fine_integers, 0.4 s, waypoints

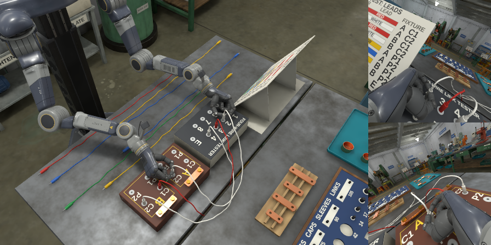R 753 -119 76, 72 51 -47, 62 -78 10, 0, tips 20 36 106, 19 57 107, 6 45 62, -10 43 56, -22 42 51. L 742 196 100, 63 -59 -50, -70 -72 -3, 1, tips 19 -35 107, 19 -57 108, 6 -45 63, -10 -43 55, -22 -42 51. Base. Camera 1149 -499 1058, -42 46 -78, 74 67 -1
75289,-11898,7636,-23308,-8919,-14523,0,2015,3601,10626,1873,5718,10685,639,4480,6241,-1002,4322,5582,-2203,4173,5067,74234,19622,10026,22637,-9379,13254,66,1932,-3528,10682,1891,-5685,10784,618,-4504,6267,-984,-4298,5520,-2231,-4179,5095,0,0,0

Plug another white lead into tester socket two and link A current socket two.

75180,-11820,6708,-23777,-9057,-13801,19,2026,5366,9611,2262,4003,9387,637,4478,6249,-1074,4365,5514,-2223,4165,5086,74141,19515,9113,23049,-9487,12670,11,2007,-5518,9386,2270,-3787,9387,619,-4502,6276,-991,-4307,5483,-2195,-4176,5119,-8,3,2
